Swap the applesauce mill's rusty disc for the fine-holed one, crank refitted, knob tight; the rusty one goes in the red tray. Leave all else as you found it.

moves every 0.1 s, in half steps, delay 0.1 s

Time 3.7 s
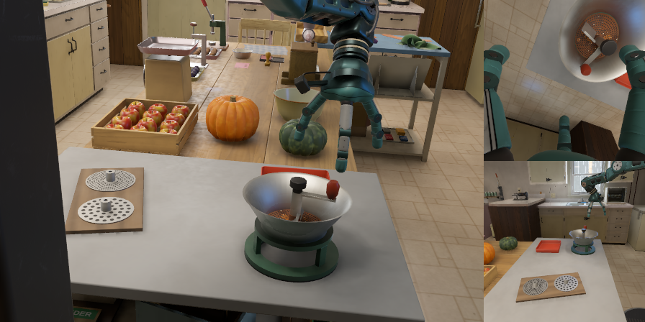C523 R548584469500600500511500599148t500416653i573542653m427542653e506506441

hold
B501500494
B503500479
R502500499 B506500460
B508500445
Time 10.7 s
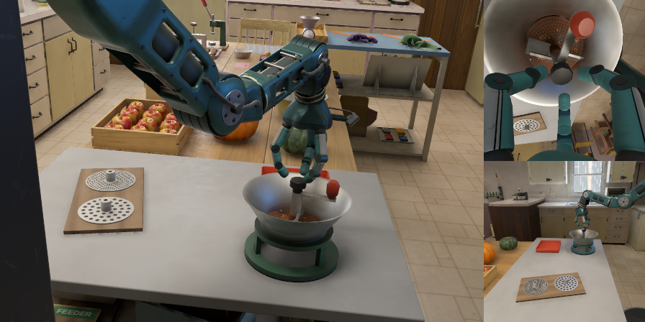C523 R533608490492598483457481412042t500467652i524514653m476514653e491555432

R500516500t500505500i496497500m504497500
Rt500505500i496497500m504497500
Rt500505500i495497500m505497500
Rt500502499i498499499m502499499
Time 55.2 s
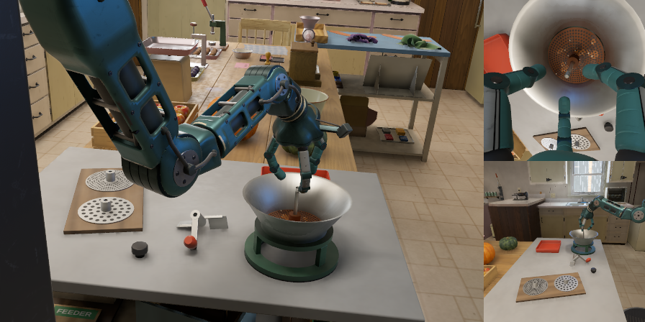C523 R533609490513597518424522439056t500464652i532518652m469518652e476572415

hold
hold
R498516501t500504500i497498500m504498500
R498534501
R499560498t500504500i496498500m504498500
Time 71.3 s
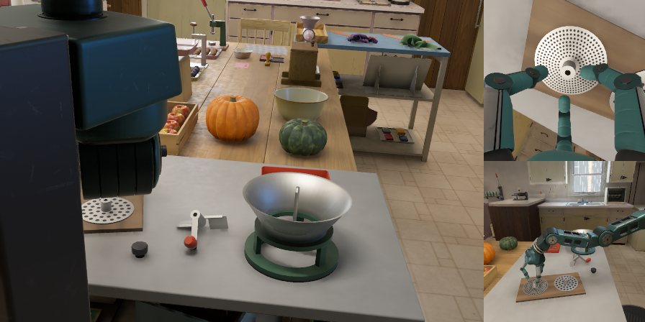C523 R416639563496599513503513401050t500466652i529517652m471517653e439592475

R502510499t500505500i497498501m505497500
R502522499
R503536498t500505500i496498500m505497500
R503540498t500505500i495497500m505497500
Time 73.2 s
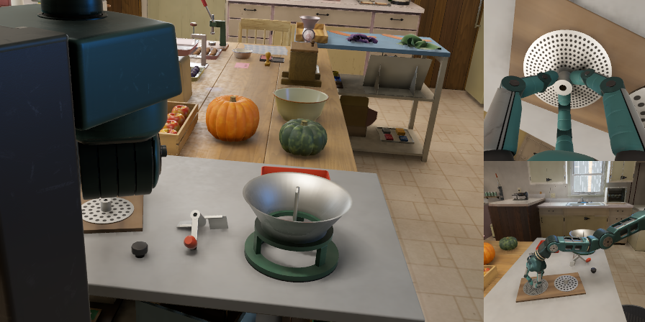C523 R417649562496599513503513401018t500482652i515509652m485508653e439596474

R500496500m517490490
Rm517489490
Rt500514494i484490491m518489490
Rt500514493i484490490m518489489
Ri483490490m518488489
R500494500t500514493m519488488
R500488500t500515493i482490489m519488488e500490500
R500480500t500516492i481489488m520487487e500482500
R500470500m521487487e500472500
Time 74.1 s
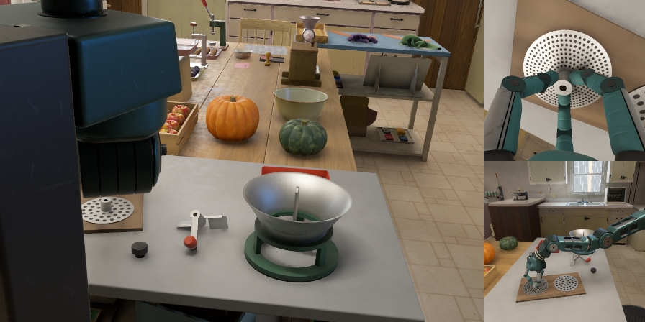C523 R417647563496599513503513401018t500482652i515509652m485509653e439595474

R502462499m521487487e500466500
R502450499e500460500
R501444497e500458500
R499444498e500456500
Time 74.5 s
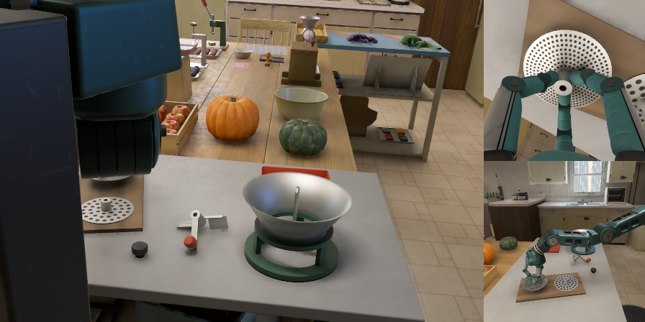C523 R417638563496599513503513401018t500482652i515508652m485508653e440586474

R499450498e500456500
R500454500m521487486e500454500
R500456500m521487486e500456500
R500458500m521487487e500458500
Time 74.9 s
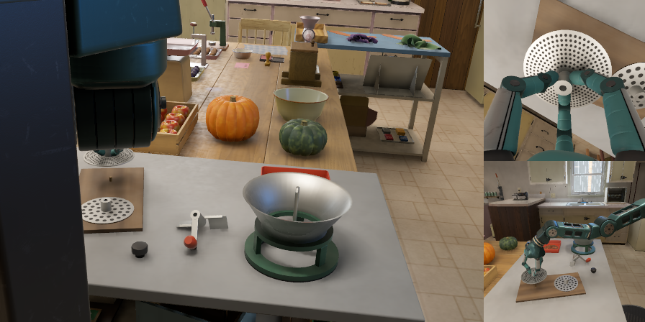C523 R417629562496599513503513401018t500482652i515508652m485508653e439579474

R502454499m520487487e500460500
R502456499m520486487e500458500
R502456499m520486487e500458500
R499454498m520486487e500456500
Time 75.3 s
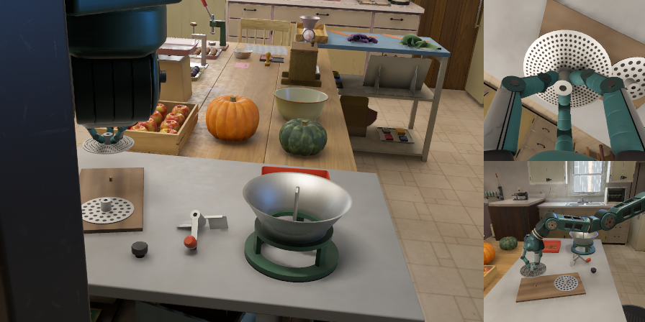C523 R417621563496599513503513401018t500482652i515508652m485508653e439571474

R500454500m520486487e500456500
R500456500m520486487e500456500
R502458499m520486487e500458500
R500452500m520486487e500458500
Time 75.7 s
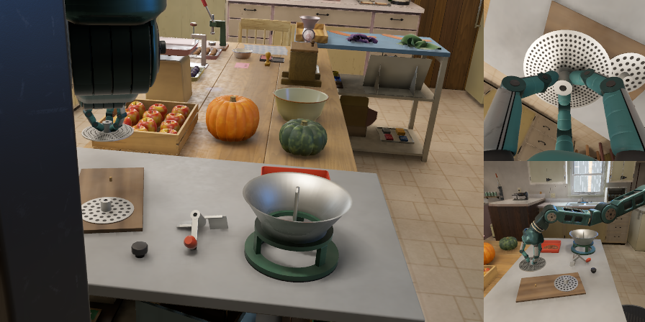C523 R417612563496599513503513401018t500482652i515508652m485508653e439562474

R499456498m520486487e500460500
R499456498m520486487e500460500
R501458497m520486487e500460500
R502454499m520486487e500458500
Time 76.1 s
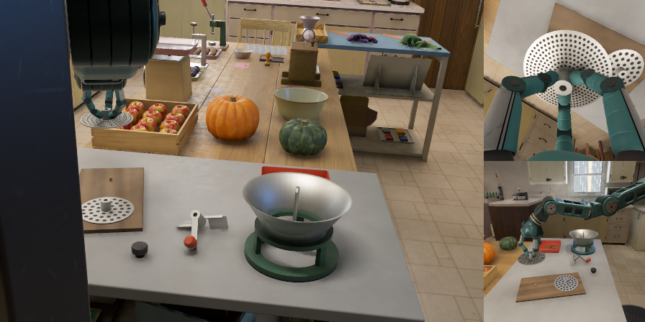C523 R417604563496599513503514401018t500482652i515508652m485508653e439554474

R502454499m520486487e500456500
R500454500m520486487e500456500
R500456500m520486487e500458500
R499458498m520486487e500460500
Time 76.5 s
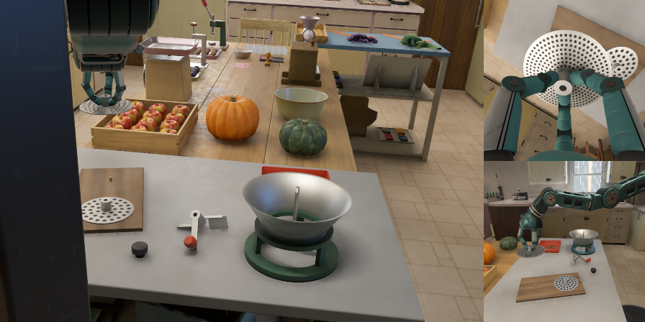C523 R417595563496599513503514401018t500482652i515508652m485508653e439545474

R501458497m520486487e500458500
R501452497m520486487e500454500
R502450499m520486487e500452500
R500454500m520486487e500452500
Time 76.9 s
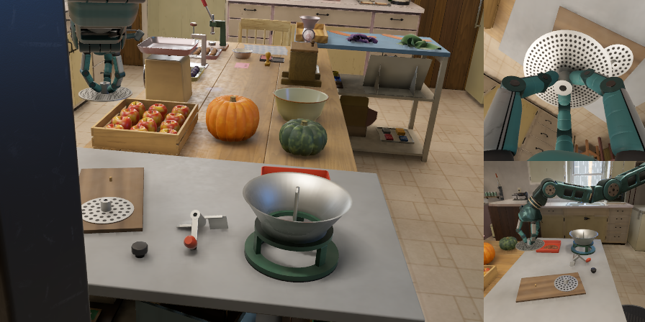C523 R417586562496599513503513401018t500482652i515508652m485508653e439536474

R500466500m520486487e500456500
R500474500i481490489m520486487e500468500
R502484499m520486487e500482500
Rm520486487
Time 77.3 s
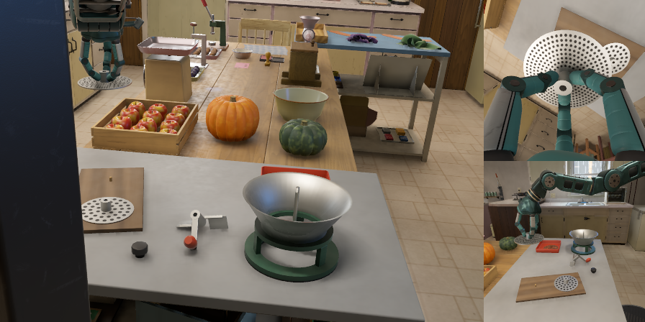C523 R417580563496599513503514401018t500482652i515508652m485508653e439528474

Rm520485487
R499496498m520485486
Rm520485486
Rm520485487
Rt499516492i481490489m520485487 B499500497
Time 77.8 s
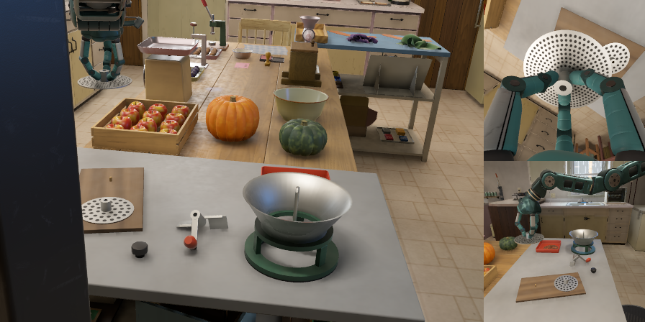C523 R417580563496599513503514401018t500482652i515508652m485508653e439527474

Rt499516492i481490489m520485487 B493500485
Rt499516492m520485486 B483500467
R505494497t499516492m520485486 B474501451
R505490493i481490489m520485487 B469501442
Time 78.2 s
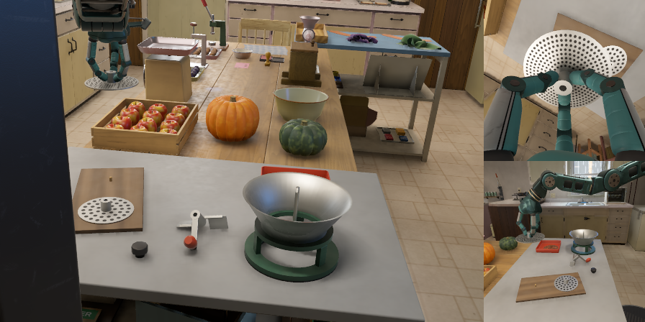C523 R427581562497599513497513401018t500482652i515508652m485508653e444527470

Rt499516492i481490489m520485487 B468502439
Rt499516492m520485486 B470501444
Rt499516492m520485486 B477501457
Rt499516492i481490489m520485487 B486500475
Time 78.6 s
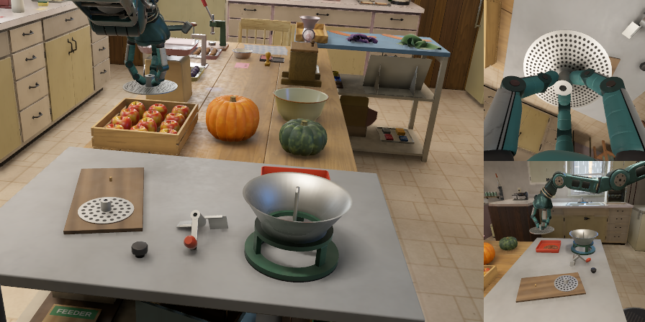C523 R449579553499599514481514403018t500482652i515508652m485508653e452527462

R498502505t499516492i481490489m520485487
R498500505t499516492m520485486
Rt499516492i481490489m520485486
Rt499516492i481490489m520485486
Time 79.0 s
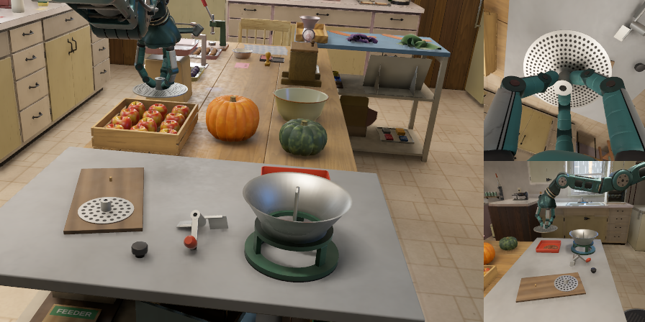C523 R453580551500599514478513403018t500482652i515508652m485508653e453527459

Rt499516492i481490489m520485487
Rt499516492i481490489m520485486
Rt499516492i481490489m520485486
R500498500t499516492i481490489m520485486
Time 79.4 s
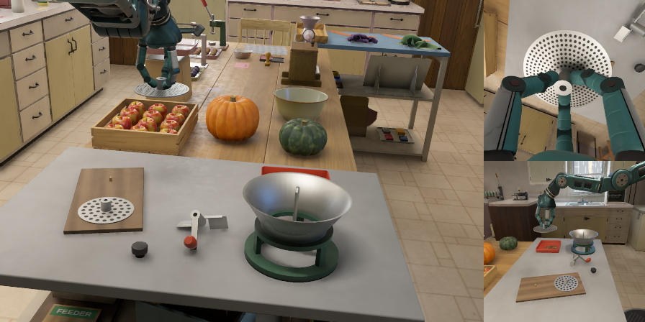C523 R454580550500599514477514404018t500482652i515508652m485508653e453527459

Rt499516492i481490489m520485486
Rt499516492i481490489m520485486
R501496497t499516492i481490489m520485486
R510498490t499516492i481490489m520485486
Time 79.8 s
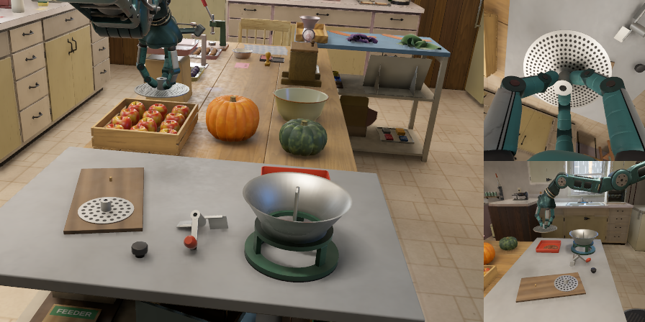C523 R454580551500599514477513404018t500482652i515508652m485508653e453527459

R523500480500504500500t499516492i481490489m520484486
R550506463500508500500t499516492i481490489m520484486
R573510446500512500500t499516492i481490489m520484486
R590518431498516501500t499516492i481490489m520484486
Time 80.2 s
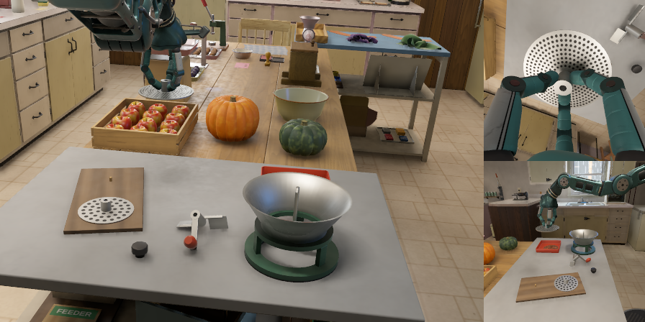C523 R459580547500599514475514404018t500482652i515508652m485508653e455534456

R597516428498518501500t499516492i481490489m520484486
R601518426500522500500t499516492i481490489m520484486
R599518427500524500500t499516492i481491489m520484486
R599522427498526501500t499516492i481491489m520484486
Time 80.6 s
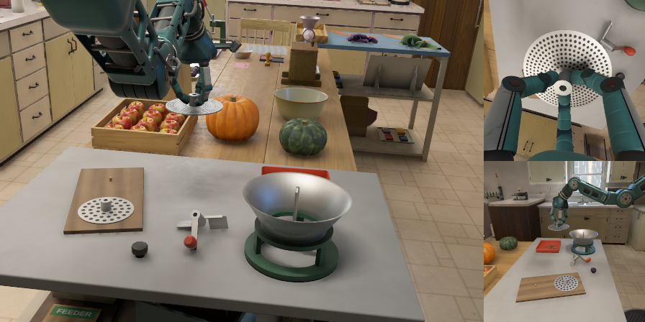C523 R478585532501599514463513408018t500482652i515508652m485508653e463550446

R599520427498526501500t499516492i481491489m520484486
R599524427498526501500t499516492i481491489m520484486
R599524427500526500500t499516492i481491489m520484486
R599526427500526500500t499516492i481491489m520484486
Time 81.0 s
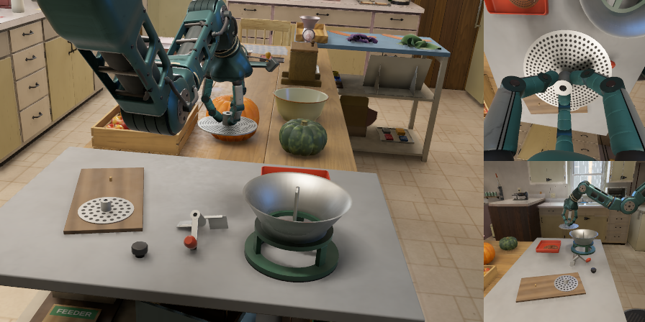C523 R498590517503599513447512416018t500482652i515508652m485508653e471559435

R596528426500526500500t499516492i482491489m520484486
R595532429499524498500t499516492i482491489m520484486
R594536430499520498500t499516492i482491489m520484486
R588540435500518500500t499516492i482491489m520484486
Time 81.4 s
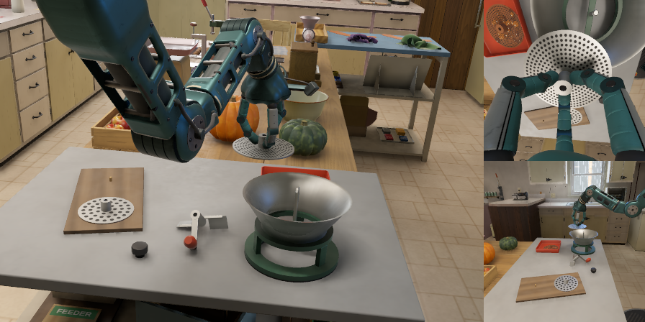C523 R520597500505599512431512429018t500482652i515508652m485508653e478566423

R578544443500514500500t499516492i482491490m520484486
R551542460500510500500t499516492i482491490m520484486
R525536479t499516492i482491490m520484486
R506520494t499516492i482491490m520484486
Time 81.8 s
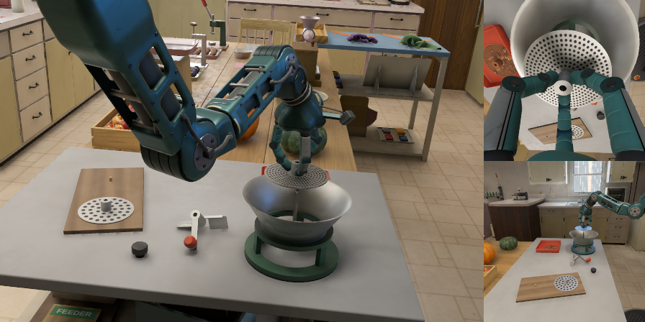C523 R533605490506599512425512435018t500482652i515508652m485508653e481567418

Rt499516492i482491490m520484486
Rt499516492i482491490m520484486
Rt499516492i482491490m520484486
Rt499516492i482491490m520484486
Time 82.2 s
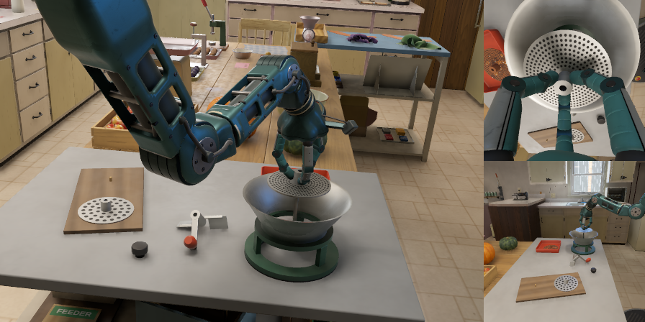C523 R534608489506599512425512435018t500482652i515508652m485508653e481568417

R498502501t499516492i482491490m520484486
R498506501t499516492i482491490m520484486
R498508501t499516492i482491490m520484486
R498508501t499516492i482491490m520484486
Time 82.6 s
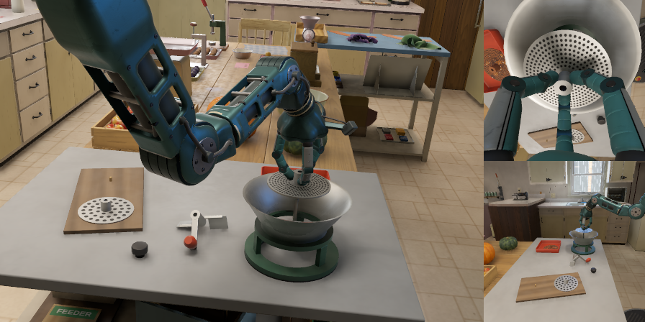C523 R534609489506599512425512435018t500482652i515508652m485508653e481568417

R498508501t499516492i482491490m520484486
R500506500t499516492i482491490m520484486
R500506500t499516492i482491490m520484486
R499506498t499516492i482491490m520484486
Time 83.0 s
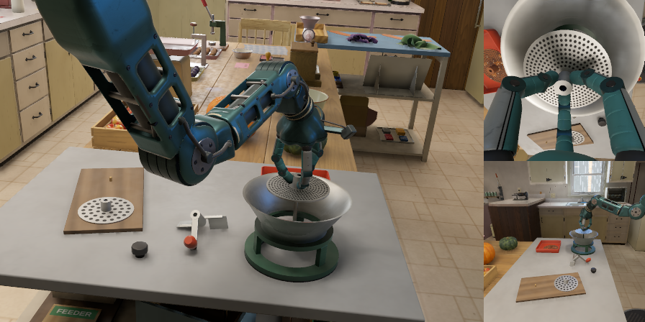C523 R534611490506599512425512435018t500482652i515508652m485508653e481568417

R499506498t499516492i482491490m520484486
Rt499516492i482491490m520484486
Rt499516492i482491490m520484486
Rt499516492i482492490m520484486
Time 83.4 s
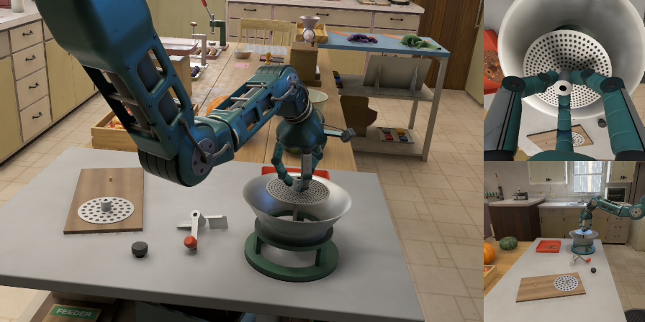C523 R534612490506599512425512435018t500482652i515508652m485508653e481568417

Rt499516492i482492490m520484486
R499504498t499516492i482492490m520484486
R499518498t499516492i482492490m520484486
R499534498t499516492i482492490m520484486
R500548500t499516492i482492490m520484486
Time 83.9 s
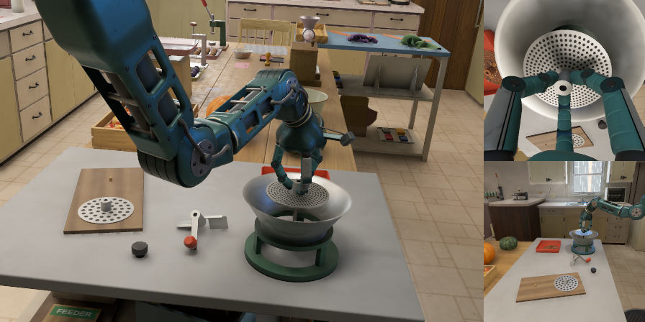C523 R534616490506599512425512435018t500482652i515508652m485508653e481569417

R500556500t499516492i482492490m520484486
R500558500t499516492i482492490m520484486
R499552498t499516492i482492490m520484486
R499542498t499516492i482492490m520483486
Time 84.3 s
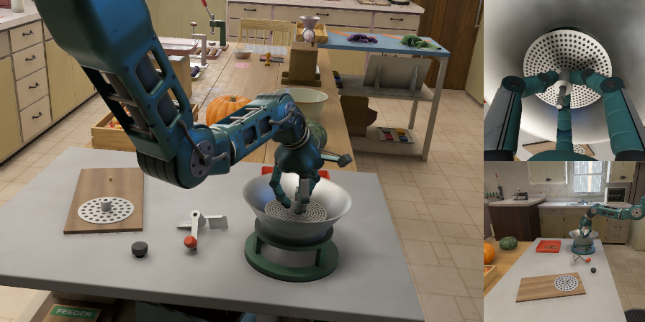C523 R534628490506599511425512435018t500482652i515508652m485508653e481569416

R500528500t499516492i482492490m520483486
R500520500t499516492i483492490m520484486
R500510500t499516492i483492490m520484486
R499504498t499516492i483492491m520483486
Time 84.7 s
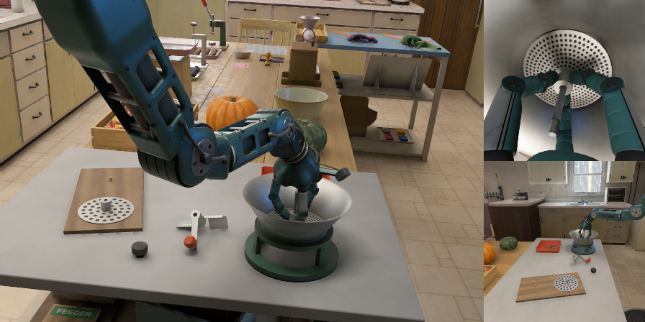C523 R534633490506599512425512435018t500482652i515509652m485508653e481568417

Rt499516492i483492491m520484486
Rt499516492i483492490m520484486
Rt499516492i483492491m520483486
Rt499516492i483492491m520483486
Rt499516492i483492491m520483486
R499500498t499516492i483492491m520484486
Rt499516492i483492491m520483486
Rt499516492i483492491m520483486
Rt499516492i483492491m519483486
R500500500t499516492i483492491m519483486
R500502500t499512494i487494493m515488490
R500500500t500504498i495498498m505495497
Rt500499500i501500500m499500500
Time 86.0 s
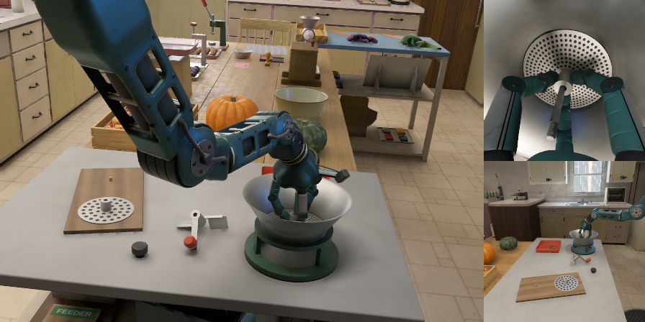C523 R533633489506599512425512435018t500482652i515509652m485509653e481569417

Rt500499500
R500498500t500498500i501501500m499501500
R500488500t500498500i502501500m498501500
R500472500t500495500i505503500m494503500
R500444500t500489500i510506500m490506500
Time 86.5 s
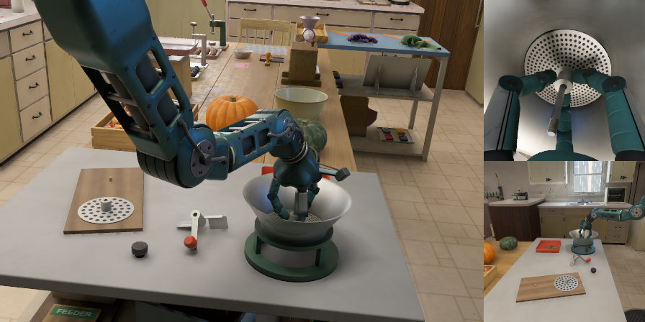C523 R534632490506599512425512435025t500479652i518510653m482510653e481569417

R500422500i510506500m490506500
R500408500
R497406499501502502500i503502500
R488418500503506501500t500499500
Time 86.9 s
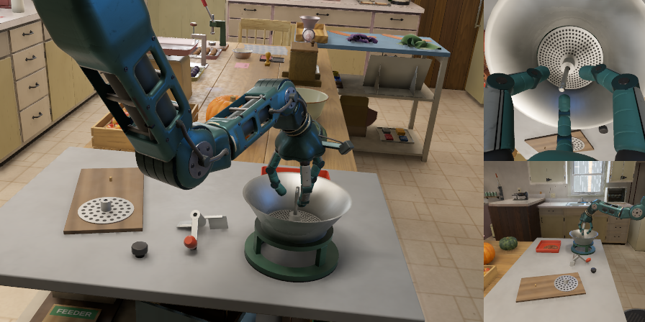C523 R533616489506599512425513435047t500468652i528516653m472516653e480569416

R470438496505514502500
R432472490514530501500
R398498486524546502500
R374524483533560507500
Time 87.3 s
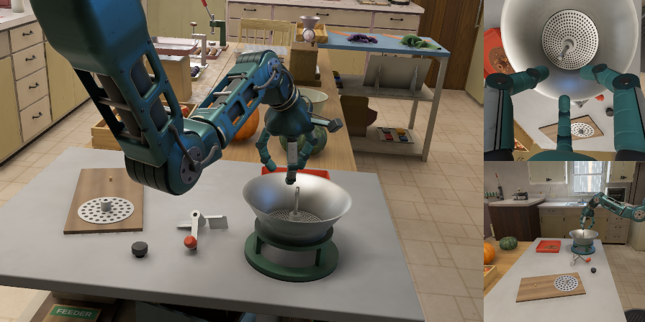C523 R521606488509597521414518453048t500468652i528516653m471516653e472573412

R370538485541568512500
R375550490544572517500
R382556497547572522500
R389568507549570526500
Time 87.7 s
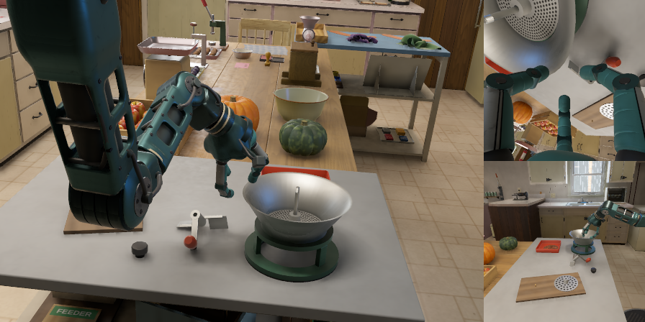C523 R498613487515590541401517498048t500468652i528516653m471516653e461578401

R397578516548566528500
R416588531543556528500
R439590543538544527500
R471570542525528520500
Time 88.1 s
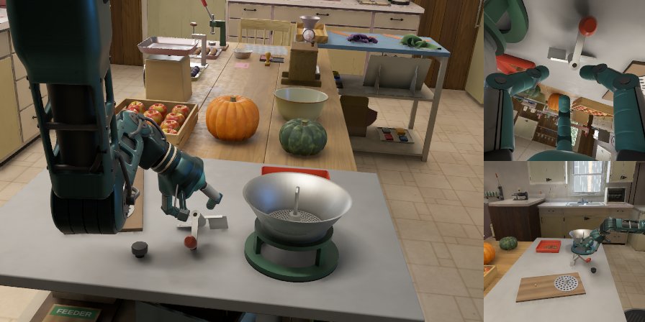C523 R478632493522575562411490544048t500468652i528516653m471517653e455578400

R495544532513514511500
R504520519
hold
R500500500
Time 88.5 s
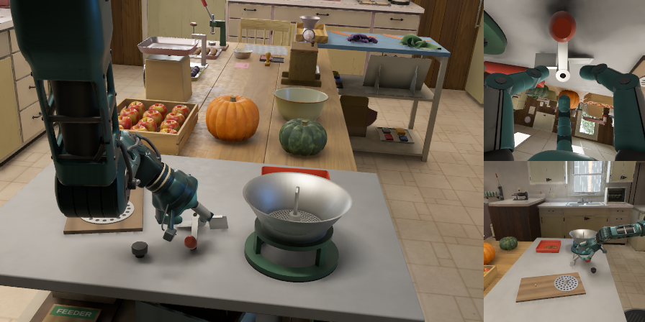C523 R478638498523573565414483549048t500468652i528516653m471517653e454577405

hold
R501502502t500502500i497498500m504498499
R503510510t500505500i495497500m505497499
R509520520m505497500
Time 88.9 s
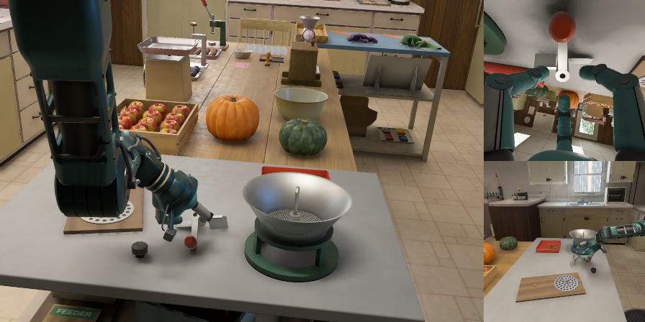C523 R478638498523573565414483549045t500469652i527515653m473516653e454577405

R512532530t500505500i495497500m504498500
R513538536t500505500i495497500m504498500
R511532533t500505500i495497500m504497500
R506522524501502502500t500505500i495497500m504498500
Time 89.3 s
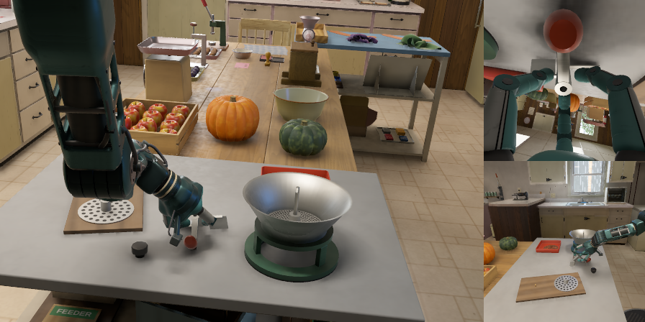C523 R480645505523573565414483549030t500477652i520511653m479512652e455573416

R503512510t500505500i495497500m504498500
Rt500505500i495497500m504497500
Rt500505500i495497500m504497500
Rt500505500i495497500m504497500
